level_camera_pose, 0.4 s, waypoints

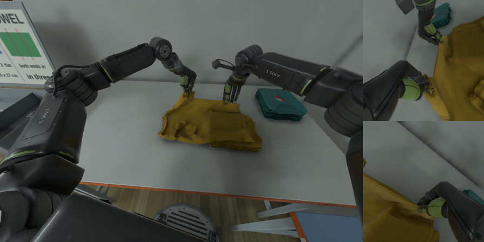R 220 372 478, -5 96 -28, 18 28 94, 0, tips 14 43 125, 22 53 126, 4 53 126, -13 47 122, -27 49 109. L 29 333 504, 1 100 0, -88 1 -47, 0, tips 14 -40 125, 21 -52 126, 5 -51 126, -12 -47 121, -28 -49 109. Base. Camera 460, 0 73 68, 100 0 0
R555593369495596472518528594000t500500500i500500500m500500500r500500500l500500500 L507583376501600500412501453000t500500500i500500500m500500500r500500500l500500500 B500500500

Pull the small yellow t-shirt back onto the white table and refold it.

R555589358493597478533523592000t506539480i497479489m501488494 L502585363501600500403501476000t505465482i498521490m500511494
